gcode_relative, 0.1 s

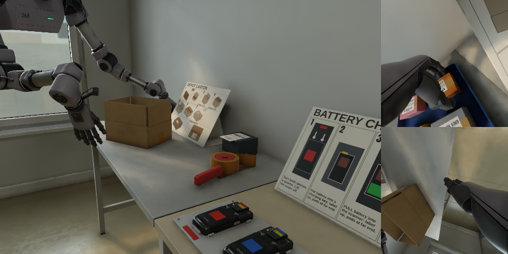R 443 -109 192, -36 92 -14, 13 -10 -99, 30, tips 56 104 74, 30 143 97, 5 154 102, -20 144 97, -44 122 85. L 416 608 29, -5 -10 -99, -69 -72 11, 63, tips 15 -7 124, 24 -86 125, 5 -85 125, -11 -40 67, -27 -38 59. Base. Camera 1167 -918 434, -36 89 -26, 93 38 1

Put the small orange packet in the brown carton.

T2 G91 G1 X0.0 Y0.0 Z0.0 A0.0 B0.0 C0.0 S62.2
T2 M100 (middle) 0.0 1.4 -0.1
